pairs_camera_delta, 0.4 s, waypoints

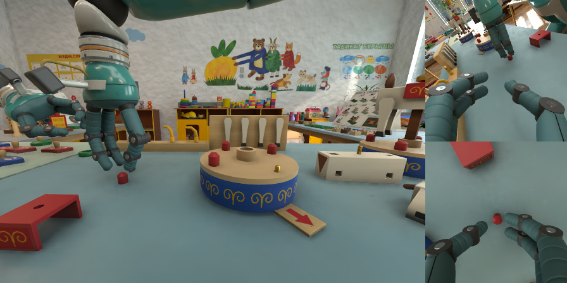R -155 32 255, 0 98 21, -91 -8 40, 23, tips 0 -21 145, 12 19 147, -12 20 147. L -310 -35 329, 90 39 -16, -39 63 -67, 23, tips 0 21 146, 12 -19 146, -12 -19 147. Base. Head 6 12. Camera 125, 0 -98 -21

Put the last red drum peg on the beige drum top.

R: position x=+1 y=+14 z=+4 rotation rx=+0.1 ry=-0.1 rz=+0.1 grip=-1 thumb thumb_x=+0 thumb_y=+1 thumb_z=-1 index index_x=+0 index_y=-2 index_z=+0 middle middle_x=+0 middle_y=-1 middle_z=-1 | L: position x=+0 y=+0 z=+0 grip=-1 index index_x=+0 index_y=+0 index_z=+0 middle middle_x=+0 middle_y=+0 middle_z=+0 | base forward=+0 left=+0 turn_left=+0.0
